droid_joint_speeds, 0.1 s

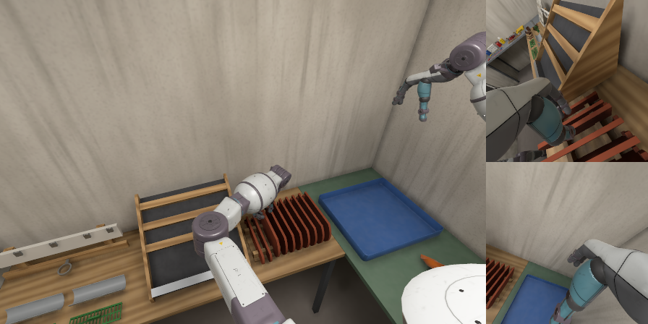R joints 122 52 -68 81 -101 98 -154, 721 -381 763, 0 0 -100, 100 0 0, 119, tips 21 -14 152, 30 130 154, 6 130 155. L joints 96 28 -96 77 76 -101 149, 777 155 220, 4 -24 -97, 17 -96 24, 28, tips 21 -34 153, 30 -82 155, 6 -82 155. Torso joints 555. Base. Camera -30 324 1182, 79 -7 -61, -13 -99 -5

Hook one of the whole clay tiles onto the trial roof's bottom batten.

[0.03, 0.01, 0.01, 0.02, 0.00, 0.02, 0.01, 0.00, 0.000, 0.000, 0.000, 0.000, 0.000, 0.000, 0.000, 0.000, 0.000, -0.03, -0.04, -0.08, -0.03, -0.01, 0.10, 0.04, 0.76, 0.000, 0.000, 0.000, 0.000, 0.000, 0.000, 0.000, 0.000, 0.000, -0.005, 0.000, 0.000, 0.00]
